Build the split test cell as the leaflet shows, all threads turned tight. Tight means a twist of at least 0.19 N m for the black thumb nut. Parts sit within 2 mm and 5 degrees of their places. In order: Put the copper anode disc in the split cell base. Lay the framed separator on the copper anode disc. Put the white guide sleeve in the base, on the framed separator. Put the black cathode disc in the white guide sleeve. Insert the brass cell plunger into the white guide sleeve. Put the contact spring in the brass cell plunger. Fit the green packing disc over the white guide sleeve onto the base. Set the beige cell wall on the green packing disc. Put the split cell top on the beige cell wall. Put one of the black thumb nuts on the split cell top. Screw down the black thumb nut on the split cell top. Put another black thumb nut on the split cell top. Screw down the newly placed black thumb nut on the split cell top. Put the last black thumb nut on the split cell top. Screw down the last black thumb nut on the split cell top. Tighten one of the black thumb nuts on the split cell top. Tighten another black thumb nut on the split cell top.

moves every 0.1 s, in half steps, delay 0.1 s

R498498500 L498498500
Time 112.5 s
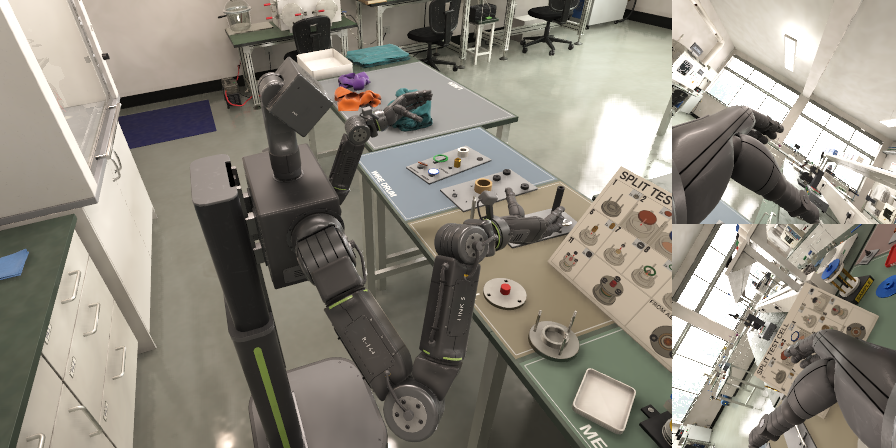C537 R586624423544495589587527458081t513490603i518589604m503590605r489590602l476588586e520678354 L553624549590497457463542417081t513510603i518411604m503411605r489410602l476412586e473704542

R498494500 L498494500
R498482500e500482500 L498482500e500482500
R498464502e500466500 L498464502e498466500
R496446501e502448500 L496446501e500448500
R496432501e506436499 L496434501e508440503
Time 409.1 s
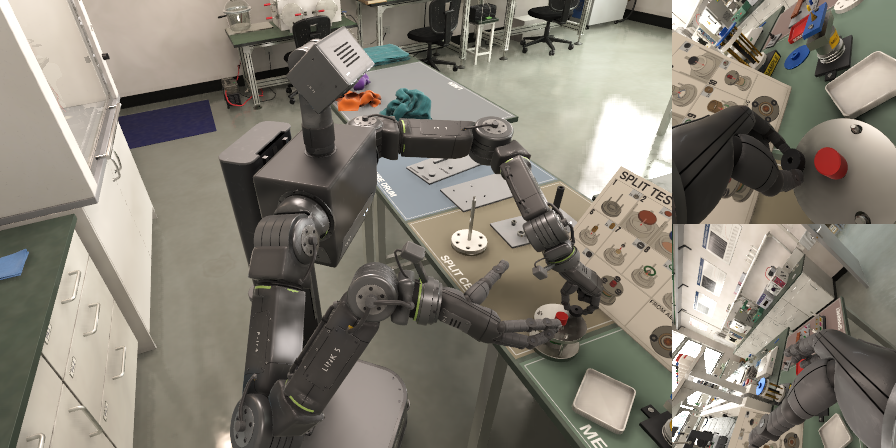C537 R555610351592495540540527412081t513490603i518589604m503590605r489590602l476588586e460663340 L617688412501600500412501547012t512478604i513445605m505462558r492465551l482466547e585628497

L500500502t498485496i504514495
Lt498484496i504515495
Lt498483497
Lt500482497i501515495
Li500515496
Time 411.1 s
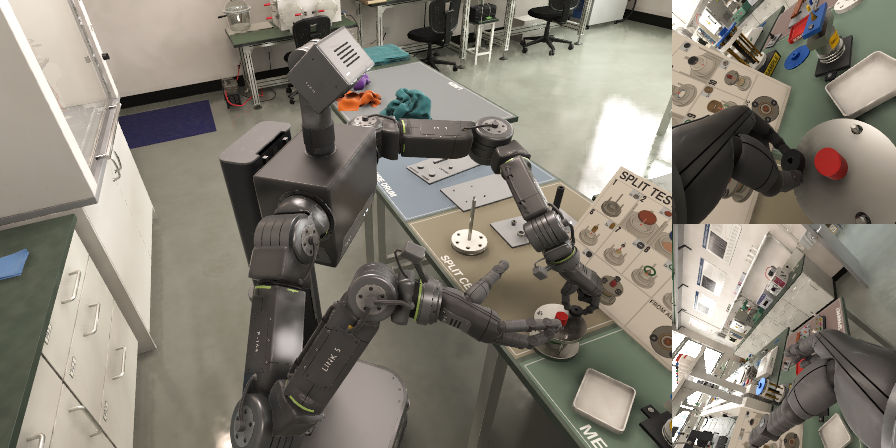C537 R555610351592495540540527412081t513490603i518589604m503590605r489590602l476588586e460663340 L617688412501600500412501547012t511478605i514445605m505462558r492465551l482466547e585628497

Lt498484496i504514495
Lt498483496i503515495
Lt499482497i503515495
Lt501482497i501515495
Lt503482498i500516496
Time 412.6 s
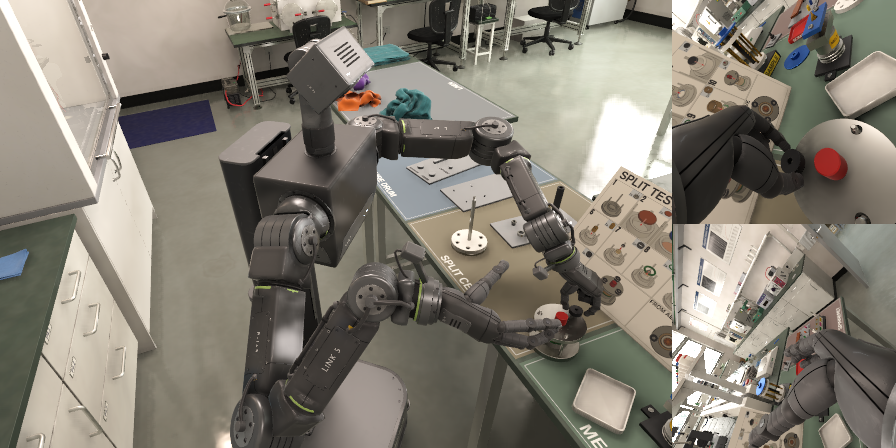C537 R555610351592495540540527412081t513490603i518589604m503590605r489590602l476588586e460663340 L617688412501600500412501547016t513480605i513442605m505462558r492465551l482466547e585628497

Lt501484496i502515496
Lt498485496i502514496
hold
Lt498485497i503514496
Lt498484497i504514496
Lt498483497i504514496
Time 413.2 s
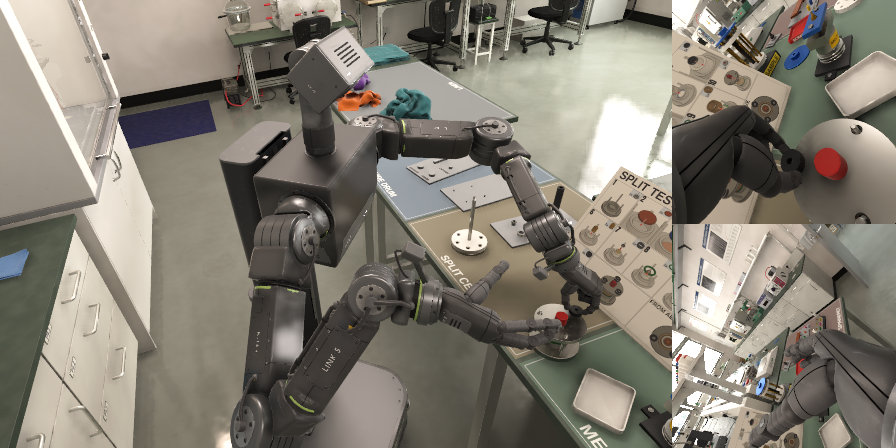C537 R555610351592495540540527412081t513490603i518589604m503590605r489590602l476588586e460663340 L617689412501600500412501547012t510478604i514446605m505462558r492465551l482466547e585628497

Lt499482496i503515495
Lt500482497i502516496
Lt502482497
Li498515495
Lt497498500i503502499
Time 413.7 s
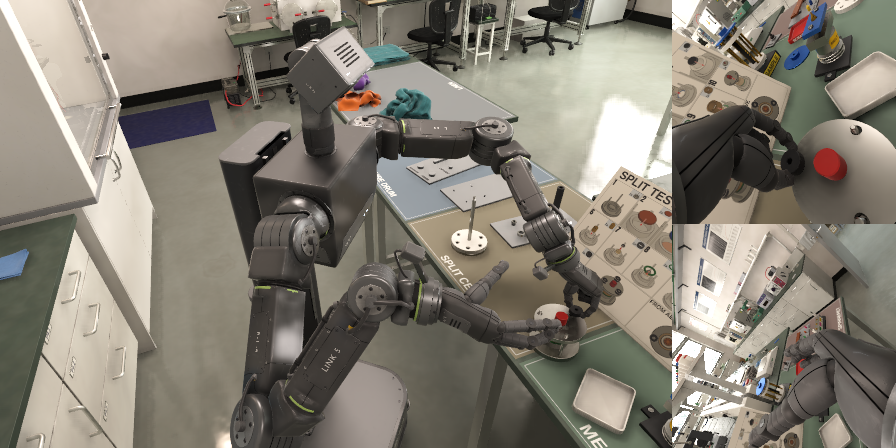C537 R555610351592495540540528412081t513490603i518589604m503590605r489590602l476588586e460663340 L617688412501600500412501547005t502473605i523449606m505462558r492465551l482466547e585628497

Lt496501500i505499500
Lt496502500i504498500
Lt501504500i500496500
Lt508507500i493493500
Lt514508500i487493500
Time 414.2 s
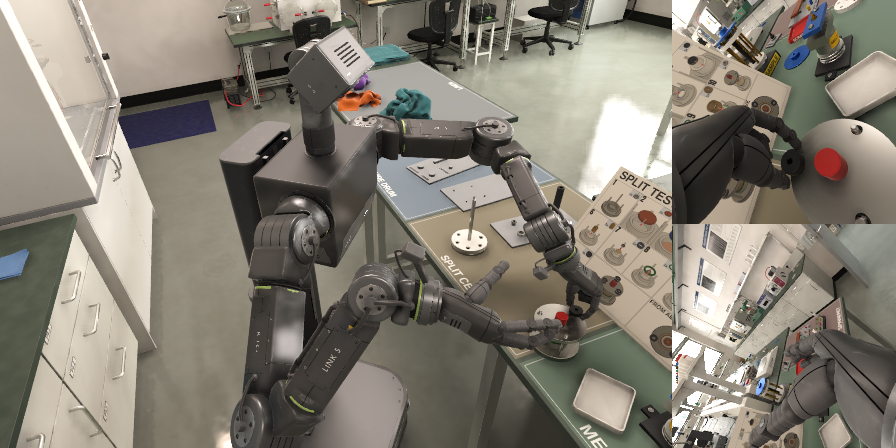C537 R555610351592495540540527412081t513490603i518589604m503590605r489590602l476588586e460663340 L617689412501600500412501547009t499476605i527446605m505462558r492465551l482466547e585628497

Lt513506500i486495500
Lt509499499i492502499
Lt504490498i498510498
Lt501484497i501515497
Lt498485496i502514496
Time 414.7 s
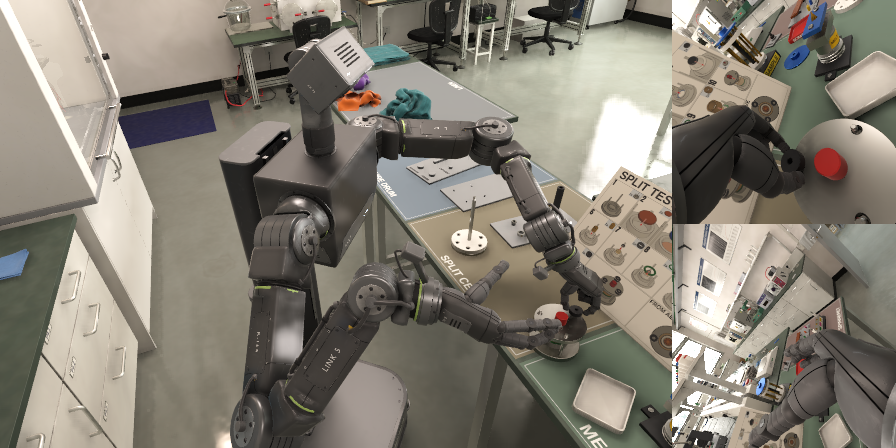C537 R555610351592495540540527412081t513490603i518589604m503590605r489590602l476588586e460663340 L617689412501600500412501547013t513479604i513445605m505462558r492465551l482466547e585628497

Li502514496
Lt498485497i503514496
Lt498485496
Lt498484496i504515495
Lt498483496
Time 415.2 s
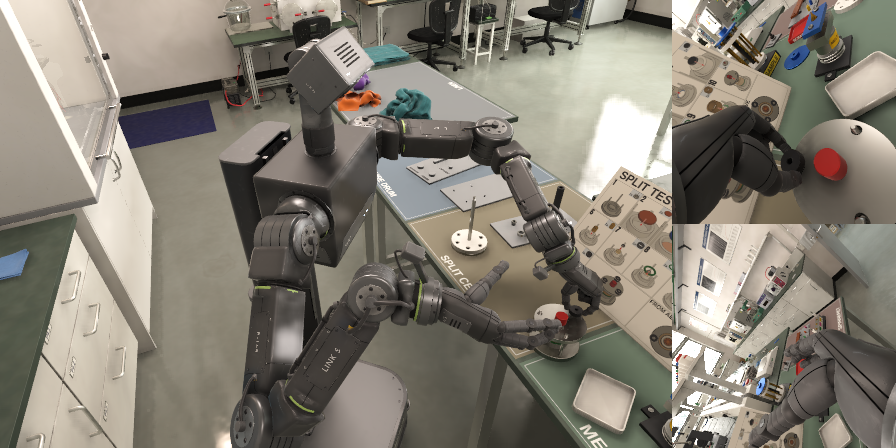C537 R555610351592495540540528412081t513490603i518589604m503590605r489590602l476588586e460663340 L617688412501600500412501547012t510478605i515445605m505462558r492465551l482466547e585628497

Lt499482497i503516495
Lt500482497
Lt502482497i499516495
Lt497497500i503503500
Lt496500500i503500500
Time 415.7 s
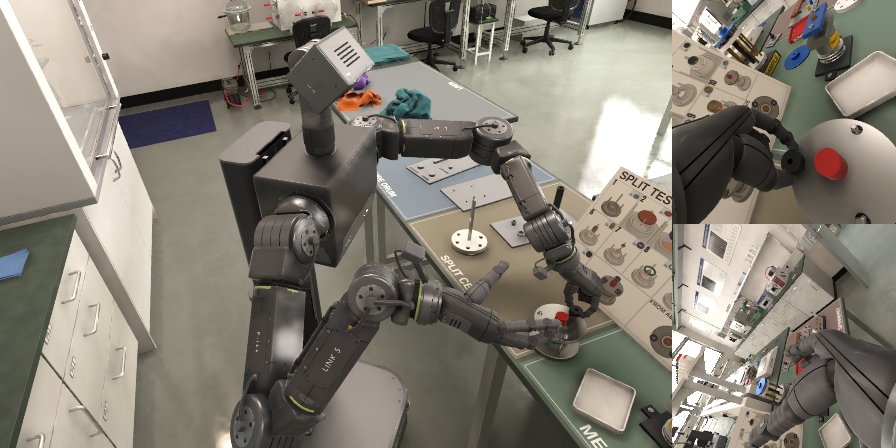C537 R555610351592495540540527412081t513490603i518589604m503590605r489590602l476588586e460663340 L617688412501600500412501547004t501473604i525450605m505462558r492465551l482466547e585628497

Lt496502500i503498500
Lt499503500i501497500
Lt505506500i496494500
Lt512508500i489493500
Lt515507500i486494500
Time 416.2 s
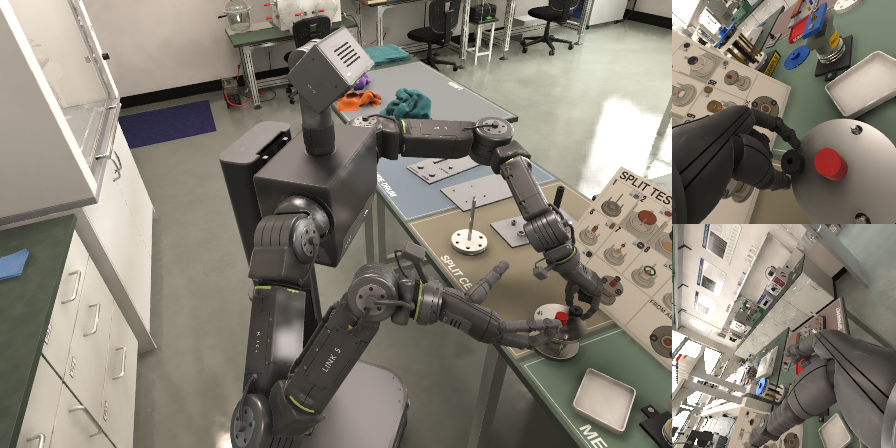C537 R555610351592495540540527412081t513490603i518589604m503590605r489590602l476588586e460663340 L617688412501600500412501547011t501477605i525445605m505462558r492465551l482466547e585628497

Lt511502500i489499500
Lt505494499i495506499
Lt502486497i500514497
Lt501484496i502516496
Lt498486496
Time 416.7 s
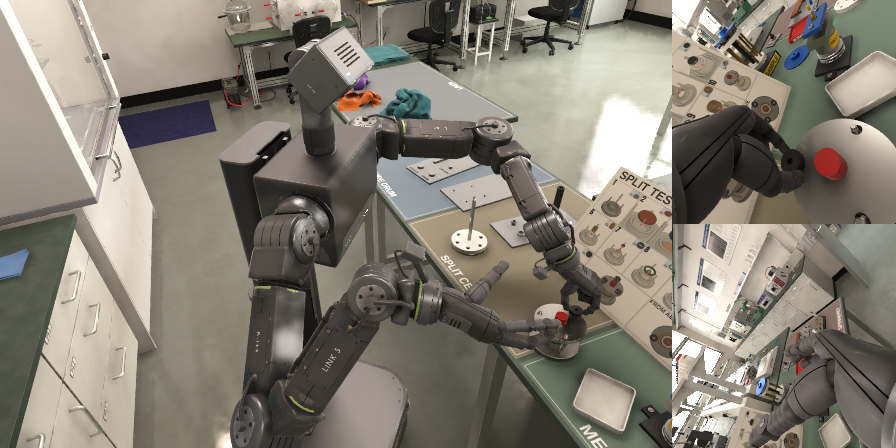C537 R555610351592495540540527412081t513490603i518589604m503590605r489590602l476588586e460663340 L617689412501600500412501547012t513478604i513445605m505462558r492465551l482466547e585628497

Lt498486497i503514496
Lt497485497
Lt498484496i504514495
Lt498483496
Lt499483496i503515495
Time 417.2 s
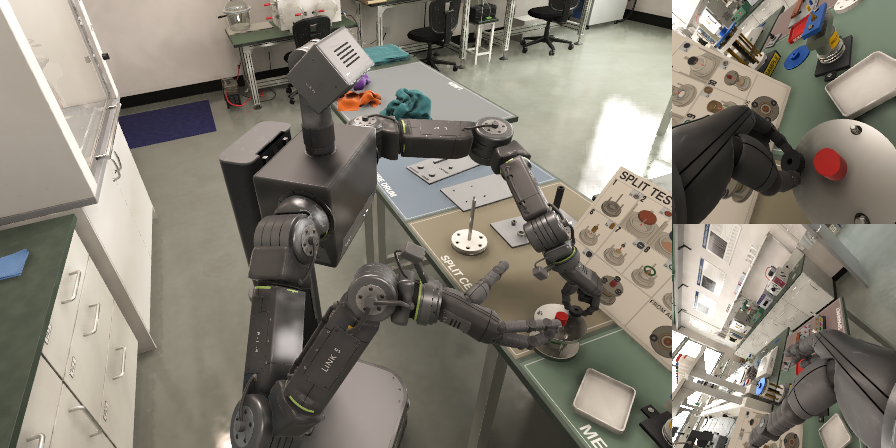C537 R555610351592495540540527412081t513490603i518589604m503590605r489590602l476588586e460663340 L617688412501600500412501547011t508477604i517446605m505462558r492465551l482466547e585628497

Lt500482497
Lt501482497i500515495
Li498515495
Lt496499500i503501500
Lt495502500i504498500
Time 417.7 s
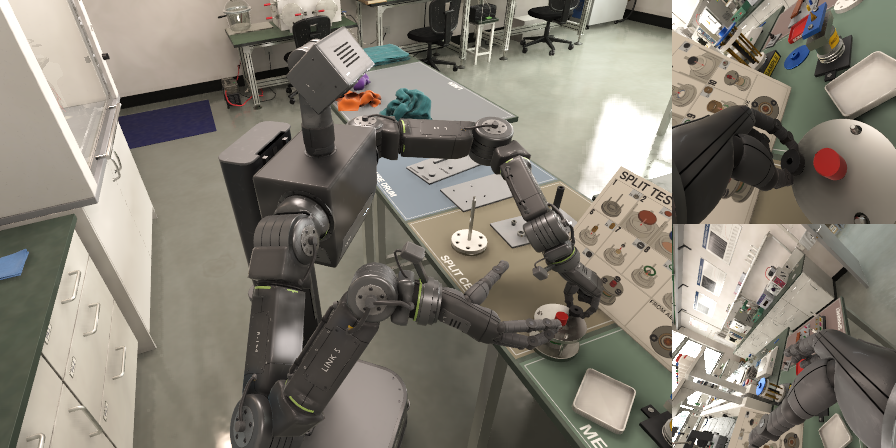C537 R555610351592495540540528412081t513490603i518589604m503590605r489590602l476588586e460663340 L617688412501600500412501547006t501474605i524449605m505462558r492465551l482466547e585628497

Lt497503500i503497500
Lt502505500i498495500
Lt509506500i492494500
Lt513506500i487495500
Lt512503500i489498500
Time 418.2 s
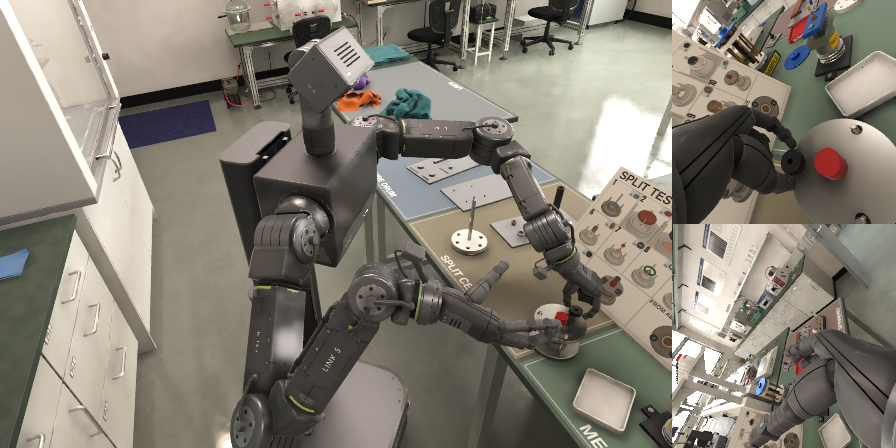C537 R555610351592495540540527412081t513490603i518589604m503590605r489590602l476588586e460663340 L617688412501600500412501547016t507480605i519441605m505462558r492465551l482466547e585628497

Lt507497499i494504499
Lt503489498i499511498
Lt501484497i501515497
Lt498485497i502514497
hold
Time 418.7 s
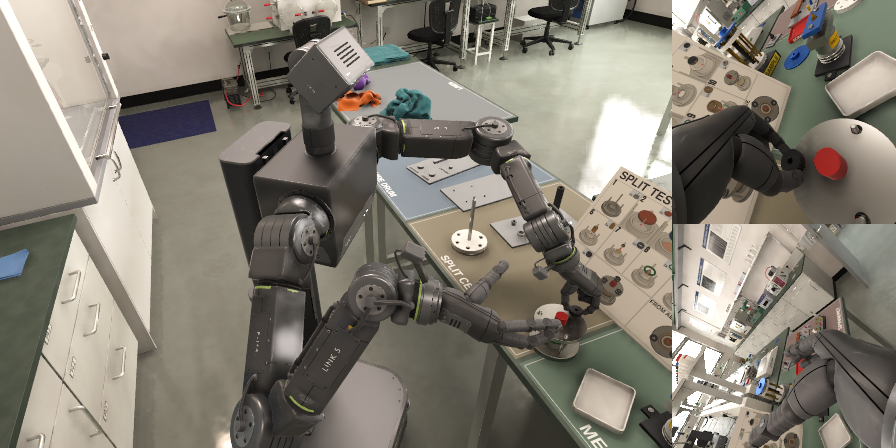C537 R555610351592495540540527412081t513490603i518589604m503590605r489590602l476588586e460663340 L617688412501600500412501547012t513478605i513445605m505462558r492465551l482466547e585628497

L500500502t498486496
hold
Li503513495
Lt500485496
Lt500485496i503514495
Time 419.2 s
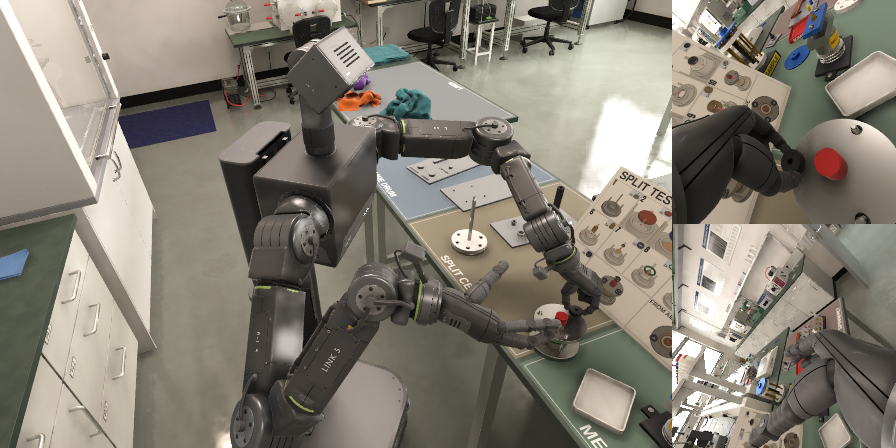C537 R555610351592495540540527412081t513490603i518589604m503590605r489590602l476588586e460663340 L617689412501600500412501547012t510478605i515446605m505462558r492465551l482466547e585628497

Lt500485496
hold
Lt504486497i500511496
Lt503494499i500505498
Lt501502500i501497500
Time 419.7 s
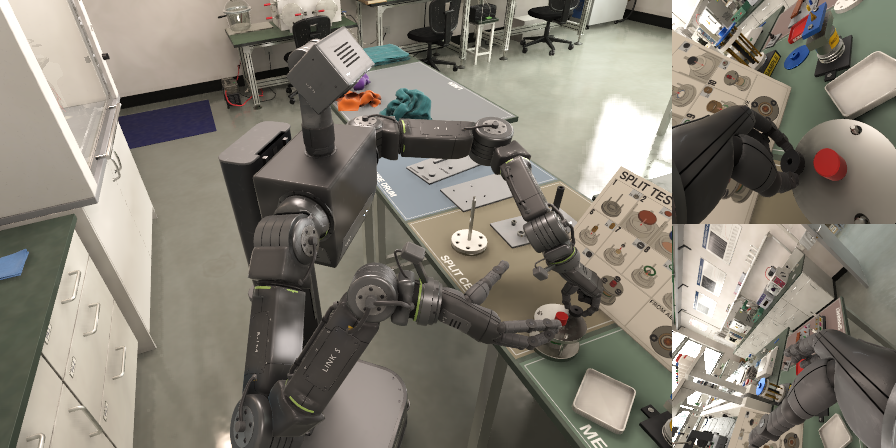C537 R555610351592495540540528412081t513490603i518589604m503590605r489590602l476588586e460663340 L617689412501600500412501547011t508478604i517446605m505462558r492465551l482466547e585628497

Lt500504500i501495500
Lt501504500i500495500
Lt502503500i497497500
Lt504501500i496499500
hold
Lt499500500i500500501m500500501
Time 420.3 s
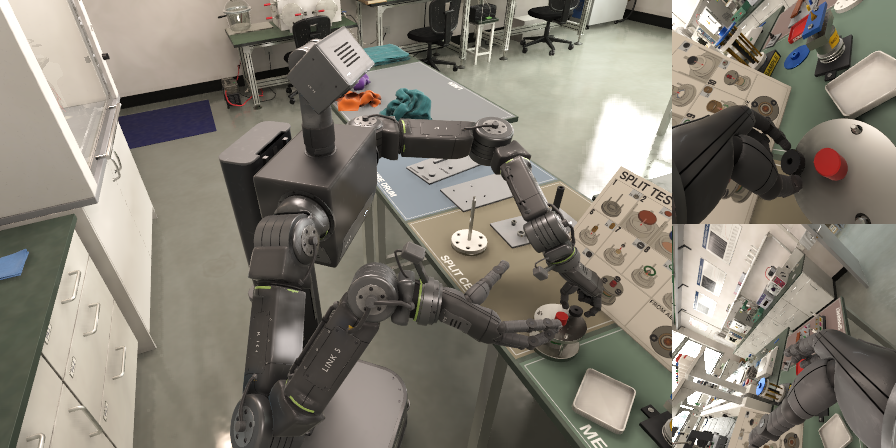C537 R555610351592495540540527412081t513490603i518589604m503590605r489590602l476588586e460663340 L617689412501600500412501547019t511482604i515440605m505462558r492465551l482466547e585628497

Lt501500500i499499501m500501504r500501502l500500501
Li498499500r500502503
Lt502502500i498497500m500501503r500501503l500500501
Lt501503500i499497500l500500501
hold
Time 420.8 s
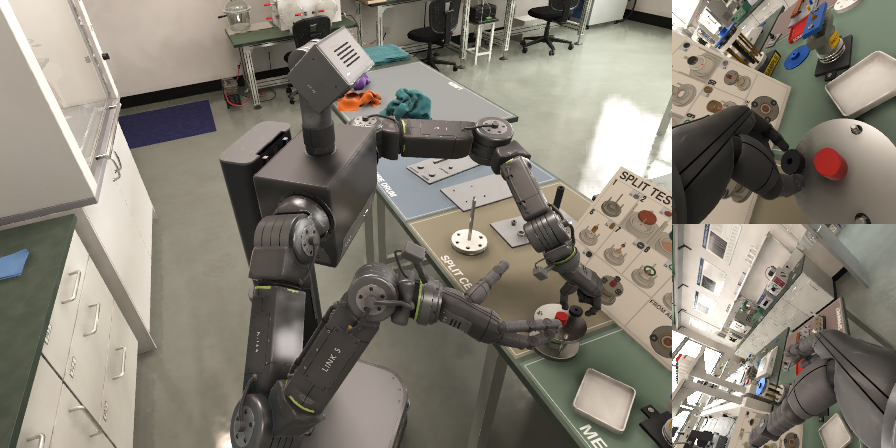C537 R555610351592495540540527412081t513490603i518589604m503590605r489590602l476588586e460663340 L617689412501600500412501547022t513485604i513437605m505463562r492467555l482466549e585628497

Lr500499501l500501501
hold
L498492502
L497486504
L498472512l500501501
L498460524500498500500t500501500i500499500
L495462554500494500500
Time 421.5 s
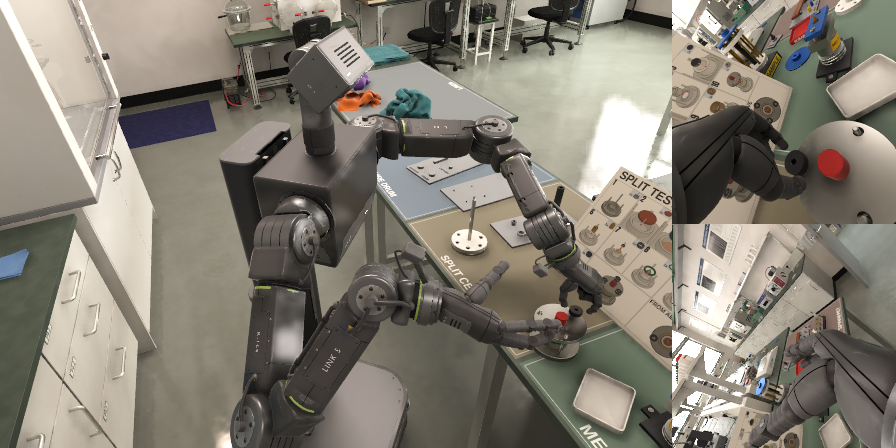C537 R555610351592495540540528412081t513490603i518589604m503590605r489590602l476588586e460663340 L617685413501600500411501546023t513485604i513437605m505463562r492466556l482467550e585626499

L494472586500490502500i500499500
L491486618500486502500e494486600
L491492634500484502500e486488613
L489498642502482500500e479488620
L489502644502482500500
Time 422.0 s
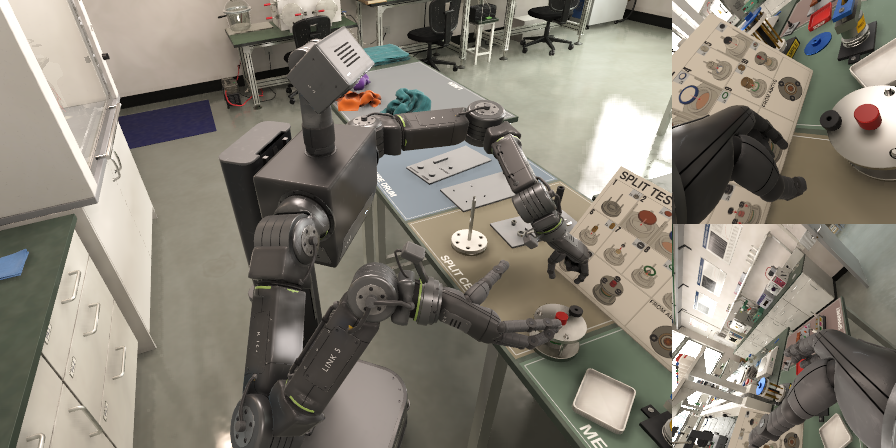C537 R555610351591495540540527412081t513490603i518589604m503590605r489590602l476588586e460663340 L616681435501600499408501538024t512486604i513436605m505463562r492466556l482468550e584623519

L489502644502482500500
L489502644500482500500
L493502645500482502500
L499502646500482502500
L507502643502482502500e433494601
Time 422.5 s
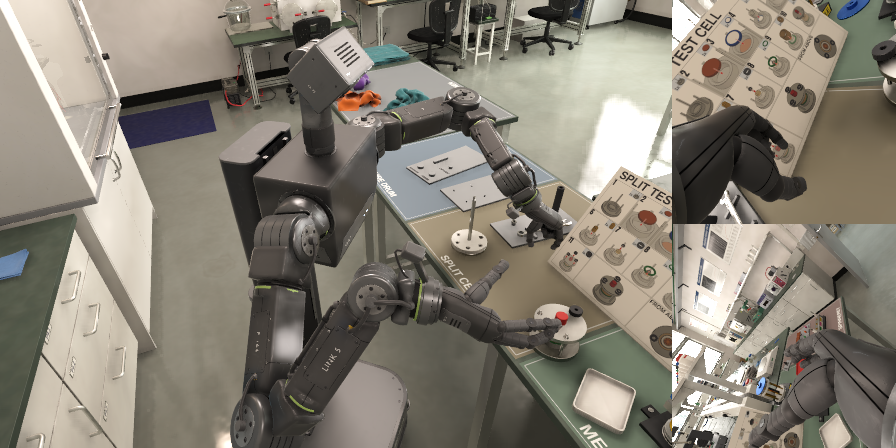C537 R555610352591495540540527412081t513490603i518589604m503590605r489590602l476588586e460663340 L614682464501600499403501526024t512486604i513436605m505463562r492466556l482468550e573624544

L514502642502482500500
L518500639502482500500
L516500638502482500500
L510500639502482500500
L504500638500482500500
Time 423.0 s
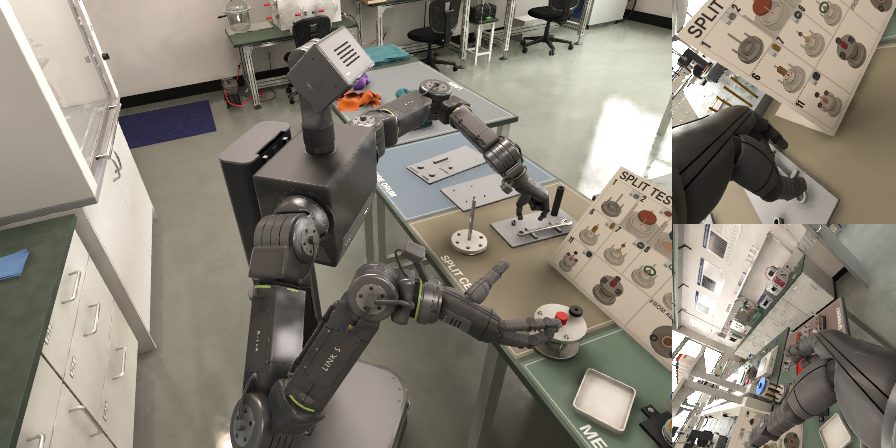C537 R555610352591495540540527412081t513490603i518589604m503590605r489590602l476588586e460663340 L618682493500600500401500514024t512486604i513436605m505463562r492466556l482468550e557624562

L496500639500482500500
L492498638500482500500
L494502637502482500500
L500508636502482500500
L511516635502482500500
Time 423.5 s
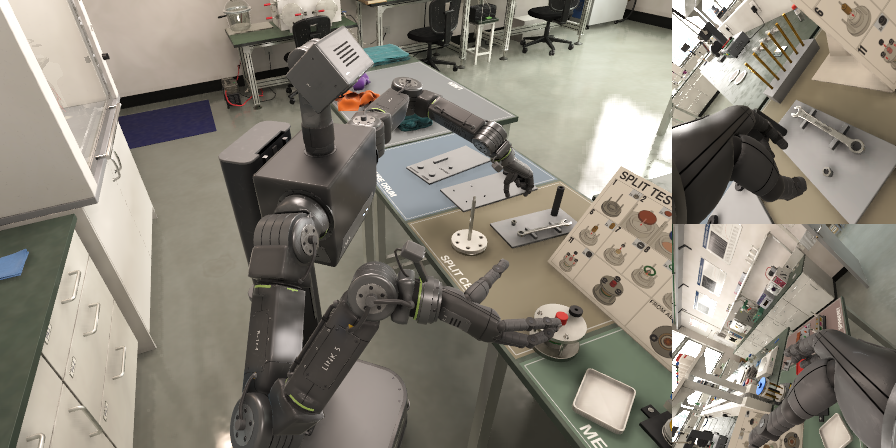C537 R555610352591495540540527412081t513490603i518589604m503590605r489590602l476588586e460663340 L618683522500600500400500501024t512486604i513436605m505463562r492466556l482468550e539624573

L523522635500482500500e459504514
L533526635500482500500e474504508
L537528634500482500500e489506502
L538528632502482498500e500504500
L538530632502482498500
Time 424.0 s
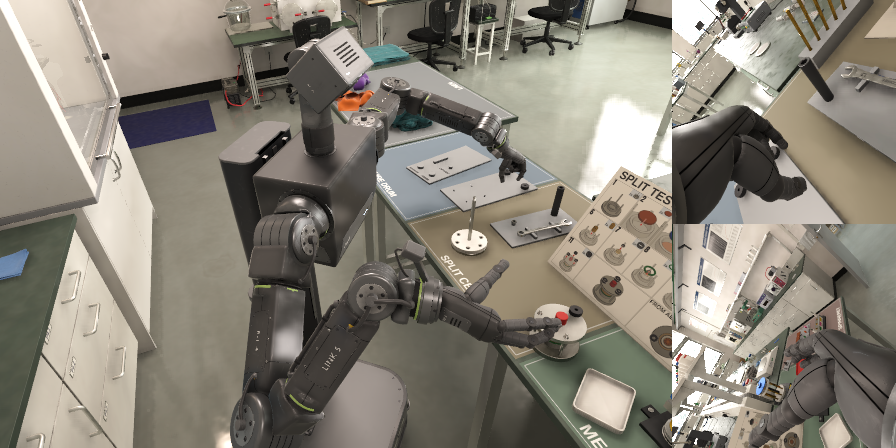C537 R555610352592495540540527412081t513490603i518589604m503590605r489590602l476588586e460663340 L624688550499600499401499488024t512486604i513436605m505463562r492466556l482468550e533625575

L538530632502482498500
L538530632502482500500
L538528630502482500500
L537526623502482498500
L530522602502486498500
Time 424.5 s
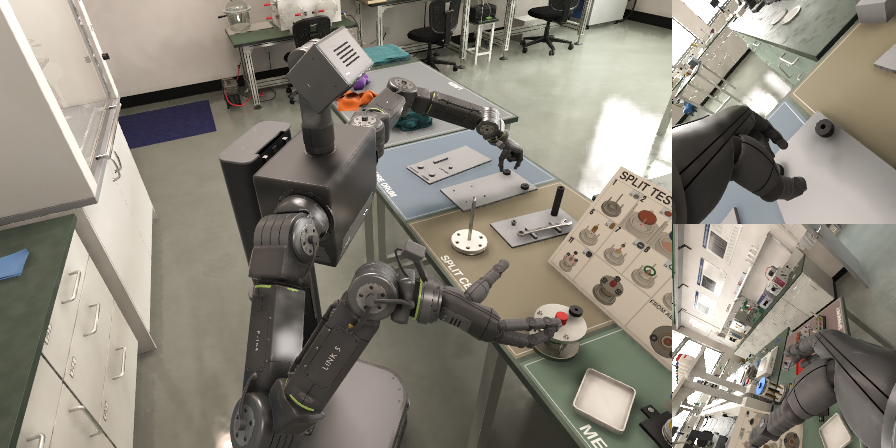C537 R555610352592495540540527412081t513490603i518589604m503590605r489590602l476588586e460663340 L632695577499600499403499476024t512486604i513436605m505463562r492466556l482468550e540625572

L522516576502490498500
L513508543500494498500
L505502519
hold
hold
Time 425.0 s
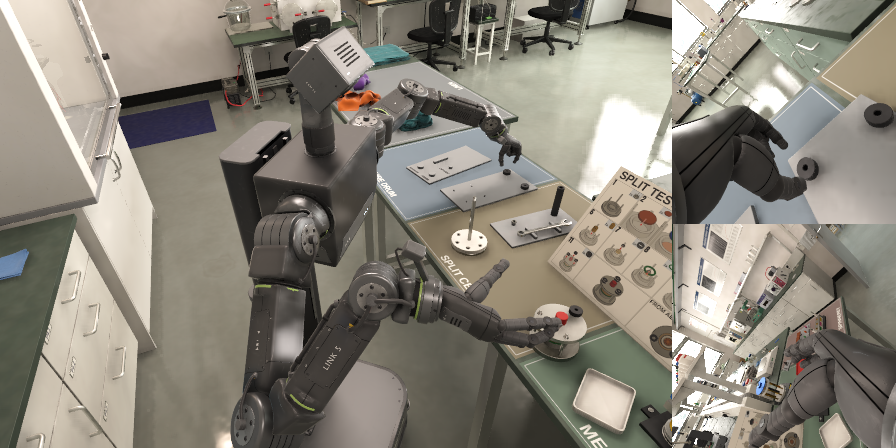C537 R555609352592495540540527412081t513490603i518589604m503590605r489590602l476588586e460663340 L636697588500600499404500471024t512486604i513436605m505463562r492466556l482468550e544626570

hold
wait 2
L499498496
L497498493
hold
hold
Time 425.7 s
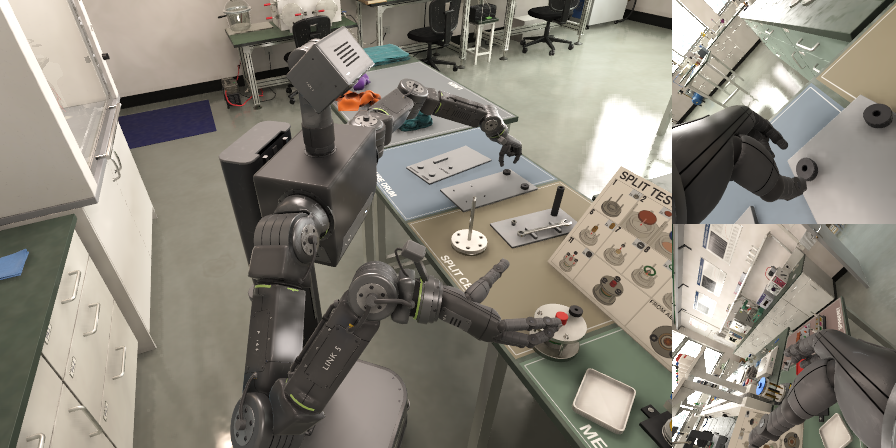C537 R555610352592495540540527412081t513490603i518589604m503590605r489590602l476588586e460663340 L636697587500600500404500471024t512486604i513436605m505463562r492466556l482468550e544626570

hold
L498506500
L498516500
L498530500
L498538502
L498536502
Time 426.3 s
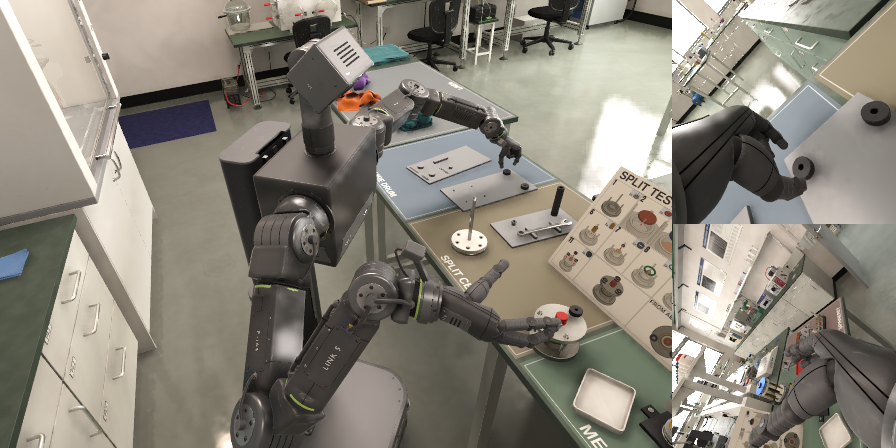C537 R555610352592495540540527412081t513490603i518589604m503590605r489590602l476588586e460663340 L636701587500600500404500471024t512486604i513436605m505463562r492466556l482468550e546627569

L498528502502498498500
L498516500
hold
L498500498500500500500
hold
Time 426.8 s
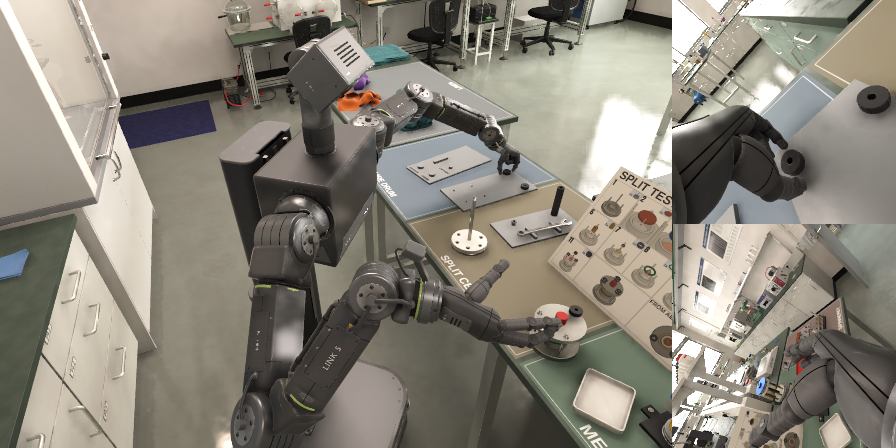C537 R555609352592495540540527412081t513490603i518589604m503590605r489590602l476588586e460663340 L636706587500600500405500470024t512486604i513436605m505463562r492466556l482468550e548628568

Lt500497500i500503500
Lt500495500i500505500
Lt500495500i500505500
Lt500495500i500505500
Lt500496500i500505500
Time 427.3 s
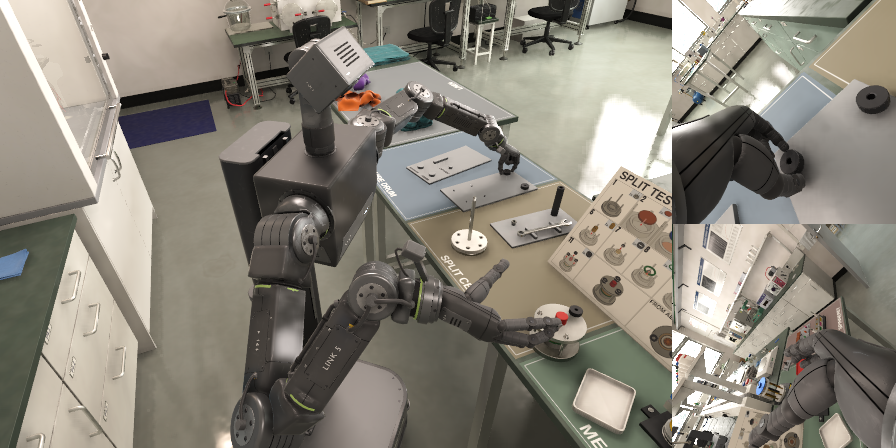C537 R555610352592495540540527412081t513490603i518589604m503590605r489590602l476588586e460663340 L636706587500600500405500470017t513481604i513440605m505463562r492466556l482468550e548628568

Lt500496500i500505500
Lt500496500i500506500
Lt500497499i500504499
Lt500492498i501508497m500500498r500500498l501499498
Lt501488497i502512496m500500497
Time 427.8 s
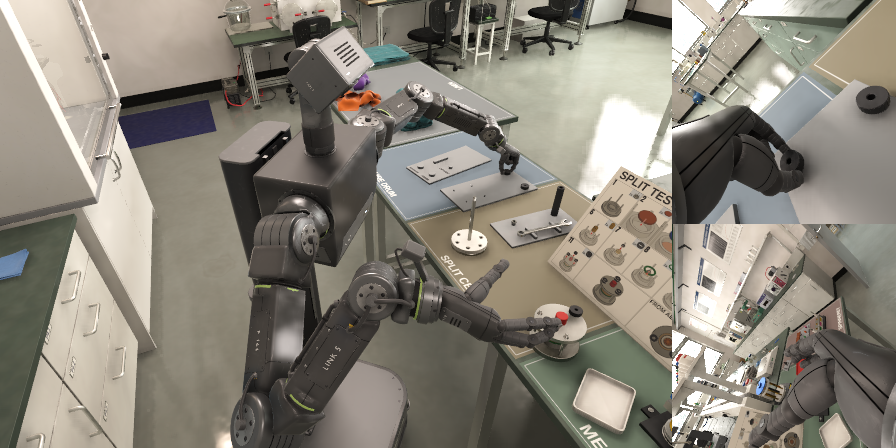C537 R555610352592495540540527412081t513490603i518589604m503590605r489590602l476588586e460663340 L636706587500600500405500470013t513479605i512444606m505463562r492466556l482468550e548628568

Lt501488497i502511497r500500497
Lt501487497i502511497m500500497l500500498
Lr500500498
Lm500500497r500500498l500500498
hold
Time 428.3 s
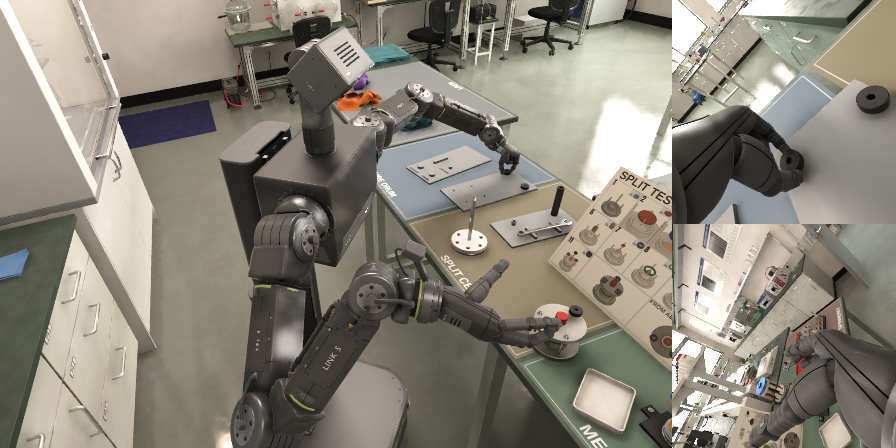C537 R555610352592495540540527412081t513490603i518589604m503590605r489590602l476588586e460663340 L636706587500600500405500470011t513478604i513445605m505463557r492466551l482467546e548628568

Lm500500497r500500498l501499498
hold
L496494499m500500498r500500498l500500498
L496488499
L496474497500502500500
L497456493m500499499r500499499l500499499
L492444476500510500500
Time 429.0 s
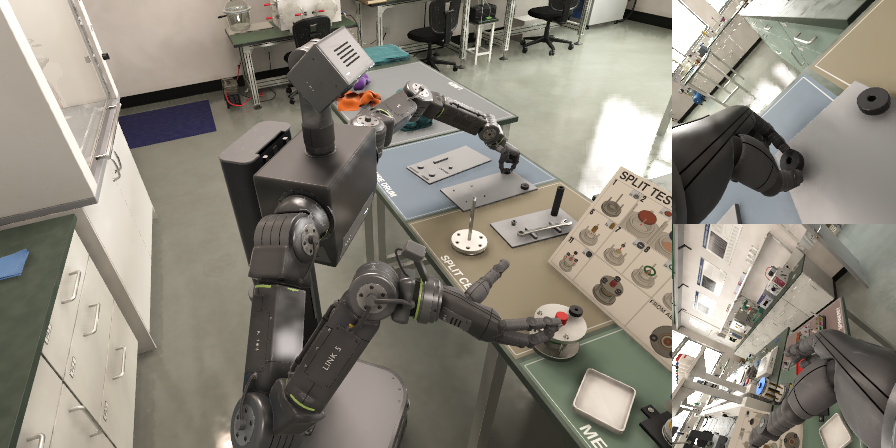C537 R555610352592495540540527412081t513490603i518589604m503590605r489590602l476588586e460663340 L636703587500600500404500471011t513478604i513445605m506463554r492466549l482466544e546627569

L488438449500522500500
L481442418500536500500
L475448389500546500500r499499499
L472454372500552500500
Re498500500 L469456363498556500500e468502513
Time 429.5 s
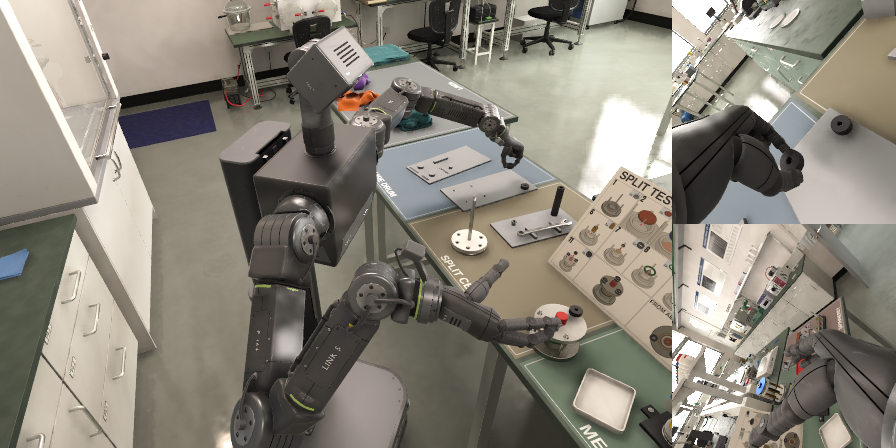C537 R555610352592495540540527412081t513490603i518589604m503590605r489590602l476588586e460663340 L633692573500600501400500490012t513478604i513445605m505462553r491465548l482465543e538624573

L468460361498558500500
L468462361498560500500
L468470361498560500500
L468478361498558502500
L468486359498558502500
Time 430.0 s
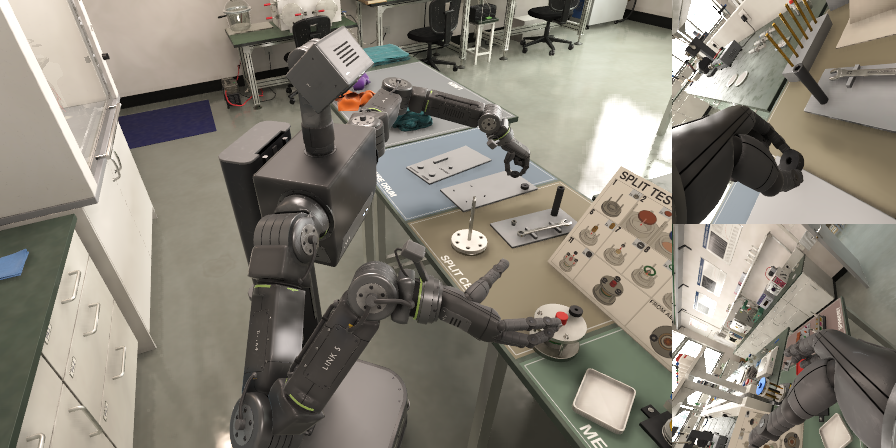C537 R555609352592495540540527412081t513490603i518589604m503590605r489590602l476588586e460663340 L627685545501600501405501531012t513478604i513445605m505462553r491465547l482465543e535625574

L468494357498558502500
L468498357498558502500
L468498357498558500500
L466498357498558500500
L466500357500558502500
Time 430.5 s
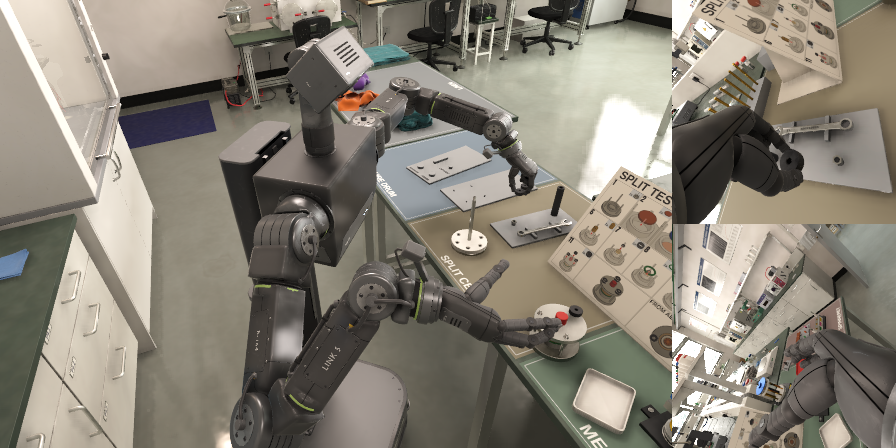C537 R555610352592495540540527412081t513490603i518589604m503590605r489590602l476588586e460663340 L621683516501600500425500566012t513478604i513445605m505462553r491465547l482465543e543624571

L466500357500558502500
L468500357498558502500e577494452
L468500359498556500500e580494444
L468498361498556500500e581492436
L468498361500556500500e581496426
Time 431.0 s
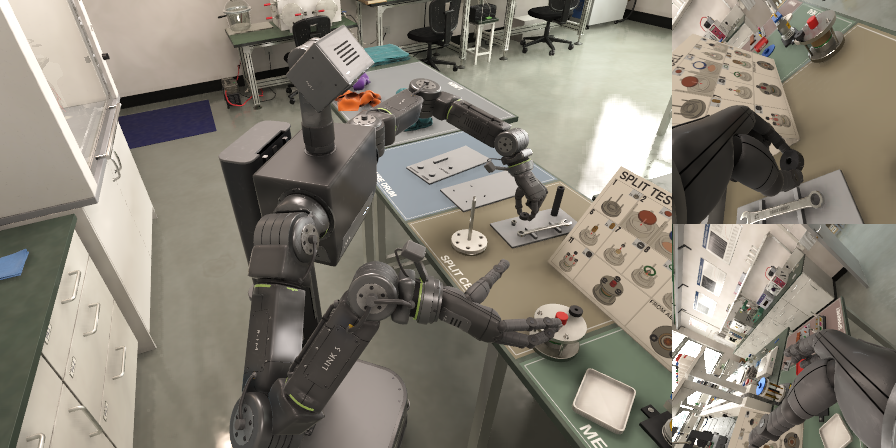C537 R555610352592495540540527412081t513490603i518589604m503590605r489590602l476588586e460663340 L614684487500600500458500591012t513478604i513445605m505462553r491465547l482465543e559623560

L468498361500558500500e580498418
L468498361498558500500t502488497i501511497r500499499e580500408
L468498361498556500500
L468498361498556500500
L468498361500556500500
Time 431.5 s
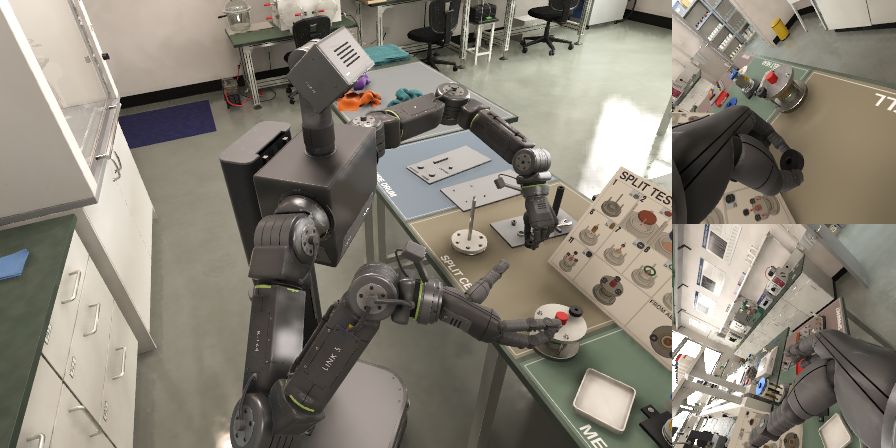C537 R555610352592495540540527412081t513490603i518589604m503590605r489590602l476588586e460663340 L608684458500600500498500600012t513478604i513445605m506462553r491464547l482465543e575624541

L468498361498556500500
L468498361498556500500e548518364
L467498363498556500500e537518358
L469498365498554500500e528512349
L472498382498548500500e516516361
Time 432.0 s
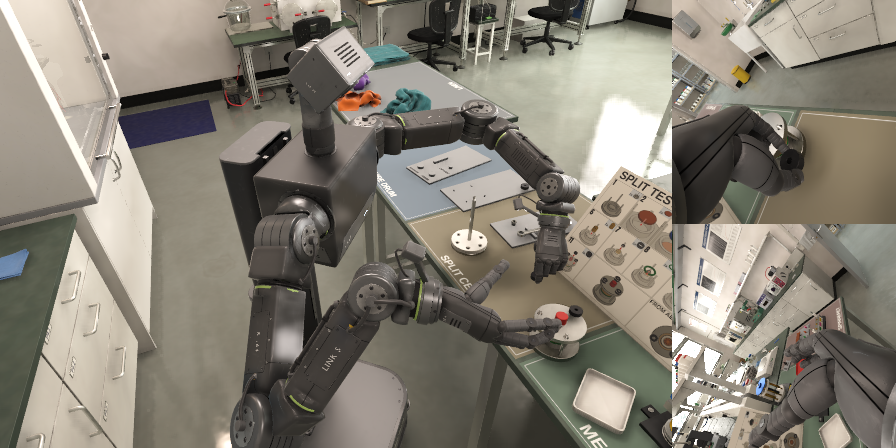C537 R555610351592495540540528412081t513490603i518589604m503590605r489590602l476588586e460663340 L602683428500600500539500592012t514478604i513445605m506462553r491464547l482465543e585627513

L478500409500536500500
L485498443498524500500
hold
L495498493
L498498502
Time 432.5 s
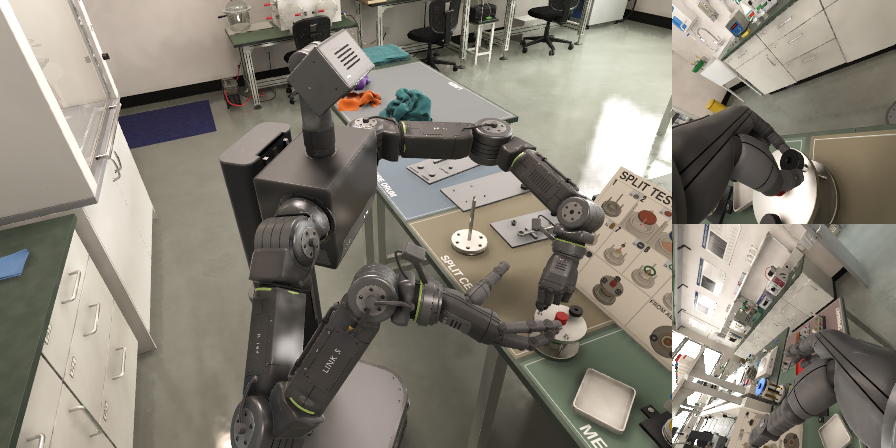C537 R555610351592495540540528412081t513490603i518589604m503590605r489590602l476588586e460663339 L598684413499600500557501582012t514478604i513445605m506462553r491464547l482465543e585629498

hold
Lt500488497
hold
hold
L499498506
